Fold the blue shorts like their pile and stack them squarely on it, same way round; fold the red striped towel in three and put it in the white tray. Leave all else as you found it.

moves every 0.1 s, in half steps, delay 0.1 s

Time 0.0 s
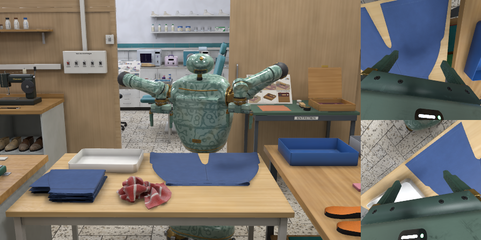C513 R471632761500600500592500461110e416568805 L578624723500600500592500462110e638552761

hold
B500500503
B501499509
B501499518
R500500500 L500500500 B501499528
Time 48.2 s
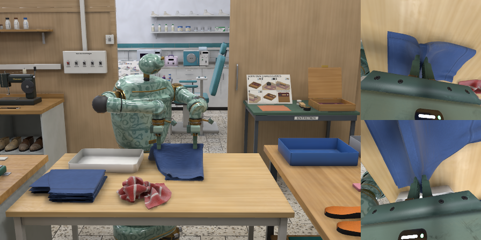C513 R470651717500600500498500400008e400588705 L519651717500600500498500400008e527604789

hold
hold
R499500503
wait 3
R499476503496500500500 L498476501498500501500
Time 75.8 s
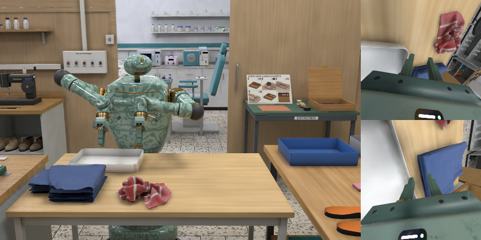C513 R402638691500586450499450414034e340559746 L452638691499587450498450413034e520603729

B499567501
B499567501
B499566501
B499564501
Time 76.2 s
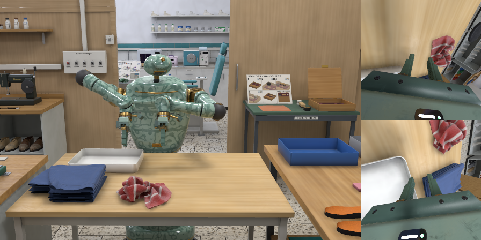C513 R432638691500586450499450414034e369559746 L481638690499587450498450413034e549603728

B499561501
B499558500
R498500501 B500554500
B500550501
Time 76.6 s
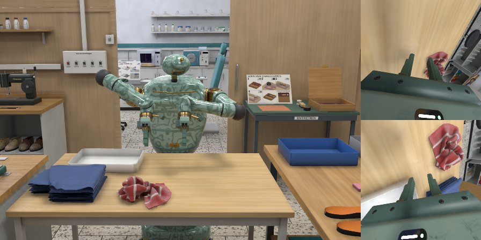C513 R461638690500586450499450414034e402559745 L510638690499587450499450413034e581603728

B499544501
B499539501
B500533500
B500526500
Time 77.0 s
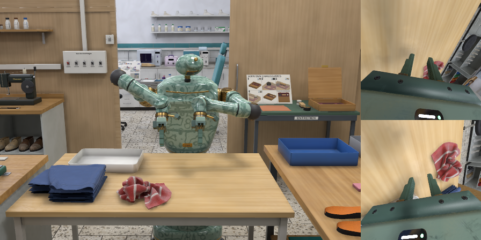C513 R478638690500586450499450414034e419559745 L528638690499587450499450413034e599603728

B500519500
B500512500
B500505500
hold
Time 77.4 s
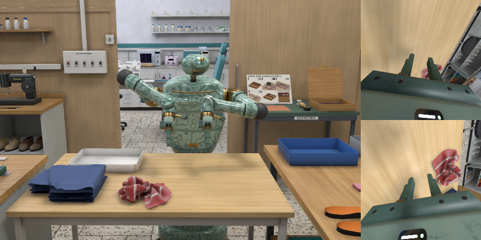C513 R484638690500586450499450414034e425559744 L533638690499587450499450413034e604603728

hold
R498500490501508497503
R494502478501514493500
R492502473502518490500
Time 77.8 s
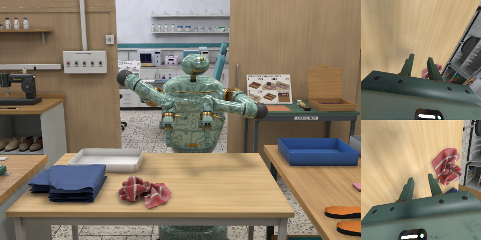C513 R483638687499587450494450413037e425560744 L533638690499587450499450413034e604603728

R491504471504520489500
R492504469504520489500
R491506467504522489500
R490508465503526488500
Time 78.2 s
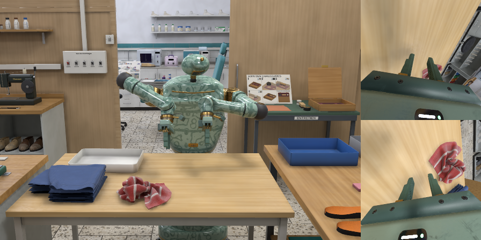C513 R481640681499588453476454414037e425564742 L533638690499587450499450413034e604603728

R491510462503528488500
R490512460504528485500
R490512460504530485500
R490514460504532485500
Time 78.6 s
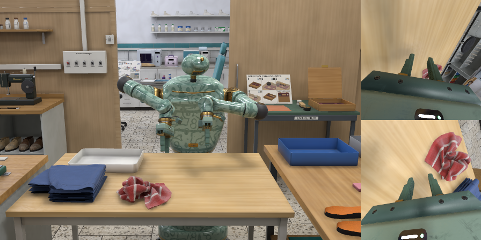C513 R479642673499590456457460419037e426568739 L533638690499587450499450413034e604603728

R492516460505534482500
R495518461505534482500
R494520463504534485500
R494520465505534487500
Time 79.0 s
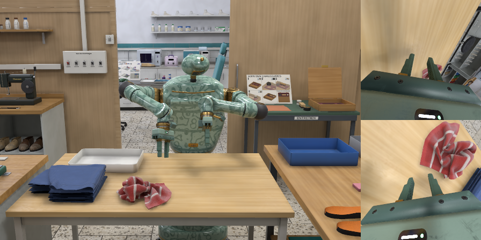C513 R477647664499592460431471434037e430576735 L533638690499587450499450413034e604603728

R496522469505532487500
R495524471506530488500
R497524475504530489500
R498522477504528489500
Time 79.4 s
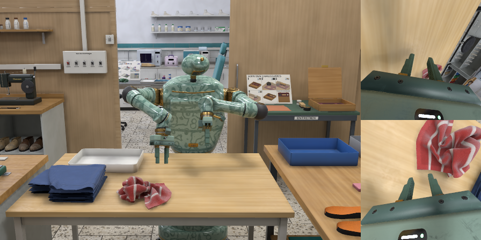C513 R476652657499594465415481452037e434582732 L533638690499587450499450413034e604603728

R500520480502524490500
R499520483503522492500
R501520484503520492500
R502518486503518492500
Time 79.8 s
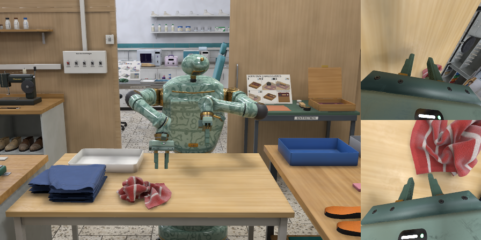C513 R476656653499595467407487465037e438586730 L533638690499587450499450413034e604603728

R501516488504516494500
R499510494501510497500
hold
hold
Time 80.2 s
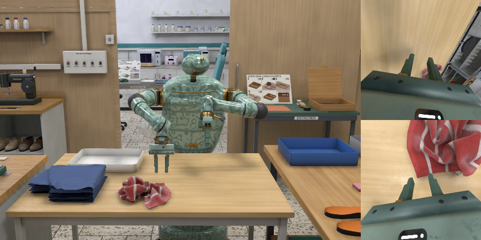C513 R476660651499595469404491474037e441590729 L533638690499587450499450413034e604603728

hold
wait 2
R501496502
hold
hold
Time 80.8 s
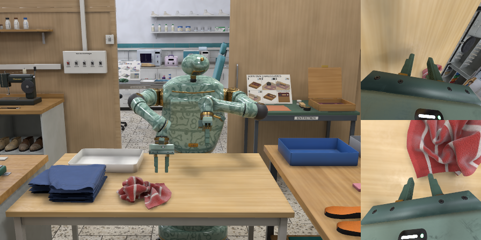C513 R476659651499595469404491474037e441589729 L533638690499587450499450413034e604603728

hold
R497510495503498496500
R496520486506494493500
R498530481507492492500
R498536481507490492500
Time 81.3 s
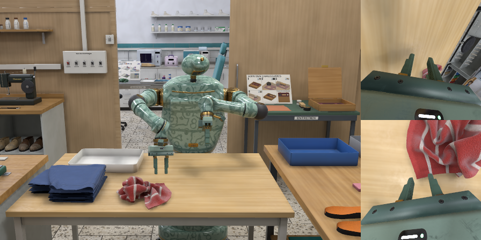C513 R475662649503596472404495471037e444594728 L533638690499587450499450413034e604603728

R498542486506492493500
R499542489
R501536493499498498500
R503528496
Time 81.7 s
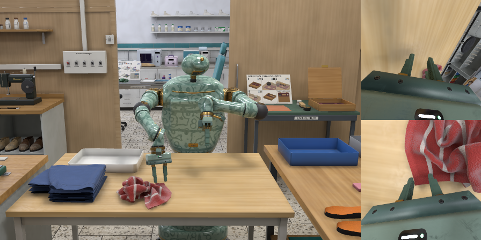C513 R475671646509597476406500467037e450603727 L533638690499587450499450413034e604603728

R500516500500500500500
R500504500500500500497
R500502500
hold
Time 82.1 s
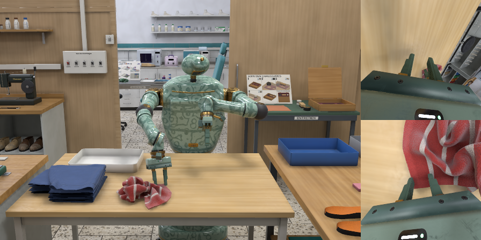C513 R475674646509597476406500466034e452604727 L533638690499587450499450413034e604603728

hold
hold
R498502501501500502490
hold
R501502502500500500500
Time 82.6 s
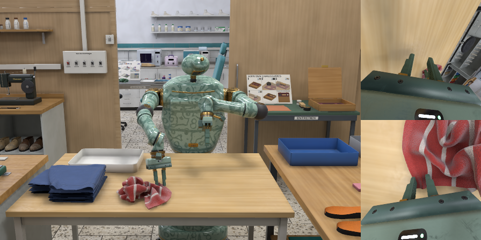C513 R475674646509597476406500466024e452604727 L533638690499587450499450413034e604603728

hold
hold
hold
R501502502500500500490
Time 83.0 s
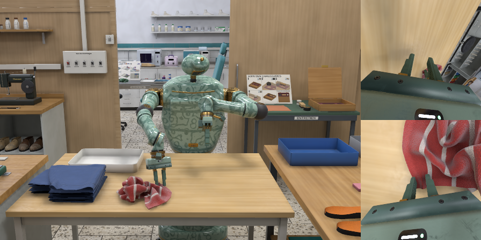C513 R475674646509597476406500466024e452604727 L533638690499587450499450413034e604603728

hold
hold
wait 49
R498502501500500500493
R498502501500500500493
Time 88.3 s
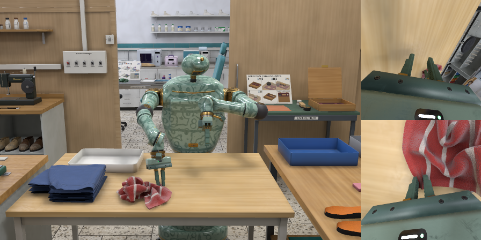C513 R475674646509597475406500466014e452604727 L533638690499587450499450413034e604603728

R498502501500500500494
R501502502
hold
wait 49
R513496514 L515500499501504497503
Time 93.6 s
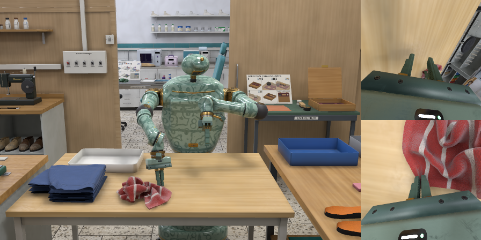C513 R475674646509596475406500466005e452604727 L533638690499587450499450413034e604603728

R525490526503500501500 L530500499502510495500
R532484529 L538498500502512495500
R532484531 L539498499504512494500
R532486534503500501500 L537500498504512494500
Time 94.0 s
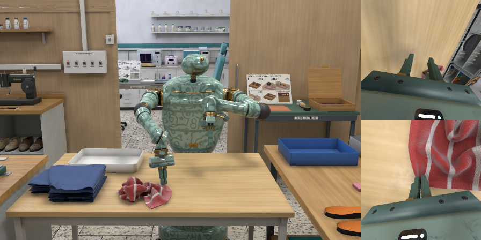C513 R480672650508597476406500466005e447600727 L539638689499587451491451413037e611604730

R531490538 L536500496503512492500
R534492544503500501500 L539502495503514492500
R537496549504500500500 L542502496506516493500
R538498553504498500500 L544502495506516493500
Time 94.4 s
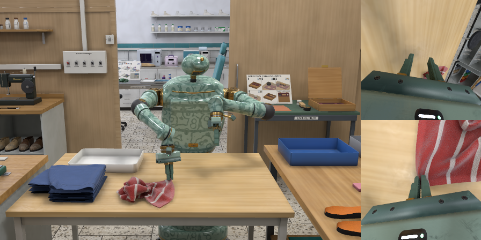C513 R487670658508597478406499466005e444595728 L548638688499589454480455413037e617605734

R541498558505498502500 L544504495505516491500
R541496563505498502500e502478499 L542504496506518490500
R543498568505498502500e503476501 L542506496506518490500
R541498572505498502500e503478501 L537506494506520490500
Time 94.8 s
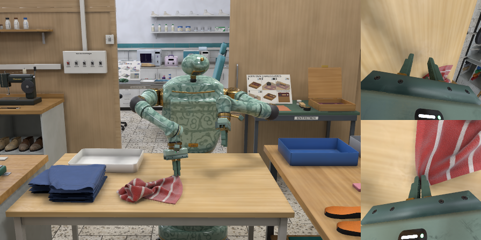C513 R496670671507598481406499465005e444591728 L557639687499591459466461415037e623606738

R538498575505498502500 L529506495506520490500
R531500580507498501500 L520506495506522490500
R526500583508498503500 L514506496506524490500
R523500582508498503500 L511506495509522491500
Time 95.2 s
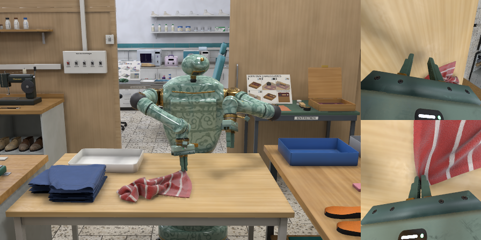C513 R504670685506599484407499464005e444588728 L562641685499593463452467419037e625607739

R522500583508498503500 L510504493507522492500
R519500582507498501500 L506504493507522492500
R516498581507496501500 L502506495507522492500
R514500575508496503500 L500506496506522493500
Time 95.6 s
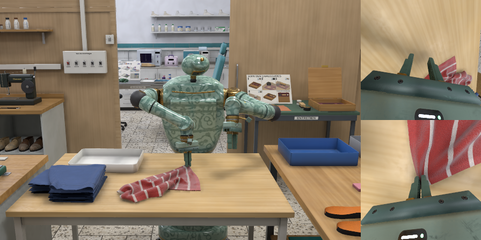C513 R509670704504599489407499462005e444585728 L564642684499595470435477428037e624608738

R514500571 L498504496506520493500
R511500566505498502500 L496504495506518493500
R506498564505498502500 L491504495505518496500
R504498560505498502500 L489504496503518496500
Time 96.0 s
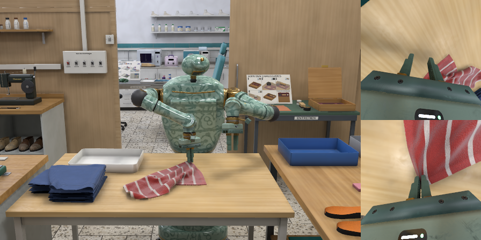C513 R512670719502600493408499461005e446584728 L563644683500597475424483437037e621608737

R504500556504496500500 L491504495503516496500
R503500552 L489504496503516496500
R499500549503498501500 L487504495503514496500
R497500546504498503500 L487504495503514496500
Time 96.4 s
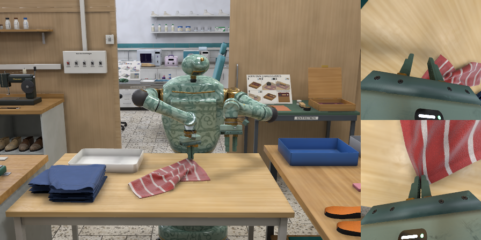C513 R513670729502600495409500459005e447584728 L562645682499597477417486446037e619609736

R497500541505498502500e509494500 L488504497503512496500
R499498527e507494501
L498498501502502499500e495506498
hold
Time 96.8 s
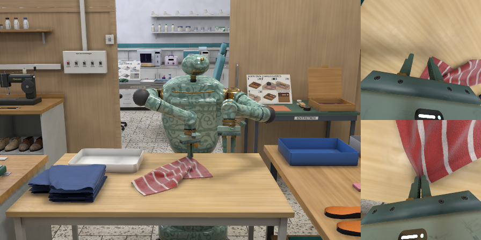C513 R512670737501600497409500458005e448583728 L559646681500598479413490453037e616610734

L498500501
hold
hold
L496500502500502500500
